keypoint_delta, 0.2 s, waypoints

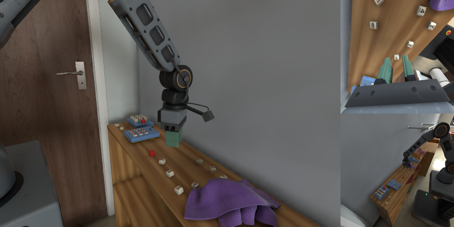R 16 224 481, 0 100 1, -31 1 -95, 26. Base. Camera 318, 1 28 96, 100 -2 0

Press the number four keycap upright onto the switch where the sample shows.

R542513422514499489487499504 B500500500
